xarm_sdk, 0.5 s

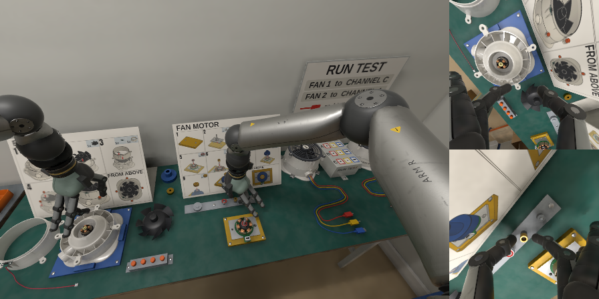R 539 -43 31, -1 -1 -100, -57 -82 1, 25, tips 0 -22 145, 23 103 129, 0 21 146, -23 99 133. L 446 400 159, 0 0 -100, 94 -34 0, 43, tips 0 32 145, 23 -101 130, 0 -29 147, -23 -101 130. Base. Camera 139 2 655, 74 0 -68, 0 -100 0
right.set_servo_cartesian([539.2, -43.0, 30.6, 179.4, 0.0, -35.0])
right.set_gripper_position(171)
right.move_thumb(0.0, -22.2, 144.8)
right.move_index(23.0, 102.5, 129.1)
right.move_middle(0.0, 20.8, 146.1)
right.move_ring(-23.0, 98.6, 132.6)
left.set_servo_cartesian([446.2, 399.5, 159.3, 179.7, 0.1, 69.9])
left.set_gripper_position(292)
left.move_thumb(0.0, 31.8, 144.8)
left.move_index(23.0, -101.3, 130.4)
left.move_middle(0.0, -29.2, 146.5)
left.move_ring(-23.0, -101.3, 130.4)
base.move(0.0, 0.0, 0.0)

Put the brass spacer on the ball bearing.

right.set_servo_cartesian([538.7, -42.7, 27.4, 179.5, -0.1, -35.0])
right.set_gripper_position(113)
right.move_thumb(0.0, -17.2, 144.8)
right.move_index(23.0, 103.0, 128.5)
right.move_middle(0.0, 16.8, 146.1)
right.move_ring(-23.0, 103.0, 128.4)
left.set_servo_cartesian([446.0, 399.5, 159.5, 179.7, 0.0, 69.9])
left.set_gripper_position(290)
left.move_thumb(0.0, 32.3, 144.9)
left.move_index(23.0, -102.8, 129.8)
left.move_middle(0.0, -29.0, 146.8)
left.move_ring(-23.0, -102.8, 129.8)
base.move(0.1, 0.1, 0.0)
